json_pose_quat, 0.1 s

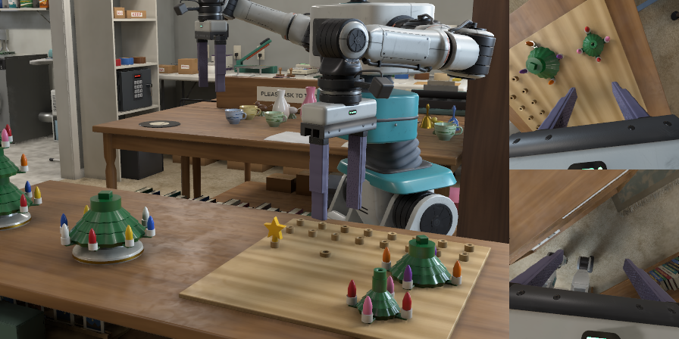R 404 -176 1032, 0 0 -100, 0 -100 0, 128. L 457 600 913, 0 0 -100, 93 38 0, 75. Base. Camera 953 1467 1203, -37 -90 -23, -93 38 0
{"right": {"position": [0.404, -0.176, 1.032], "rotation": [0.001, -1.000, 0.001, 0.000], "gripper": 0.128}, "left": {"position": [0.457, 0.600, 0.913], "rotation": [0.000, 0.559, 0.829, 0.000], "gripper": 0.075}, "base": [0.000, 0.000, 0.000]}

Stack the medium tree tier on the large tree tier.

{"left": {"position": [0.447, 0.600, 0.911], "rotation": [0.000, 0.573, 0.820, 0.000], "gripper": 0.062}}
